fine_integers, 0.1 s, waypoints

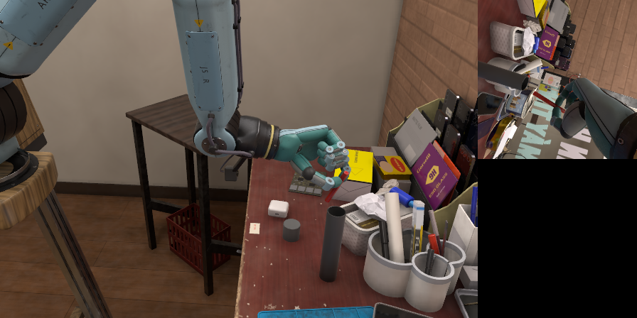R 785 27 249, 76 -53 -39, 60 80 8, 0, tips 18 36 106, 19 55 107, 7 45 64, -10 41 57, -22 41 52. Camera 654 -585 624, -7 87 -48, 100 8 0
78519,2727,24873,6778,18663,-3399,0,1777,3616,10570,1882,5523,10740,655,4451,6442,-1039,4123,5740,-2174,4137,5176

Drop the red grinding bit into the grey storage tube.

80288,5159,24734,4938,17784,-3721,39,1822,3922,10430,1965,5286,10640,652,4453,6433,-963,4069,5790,-2113,4043,5215
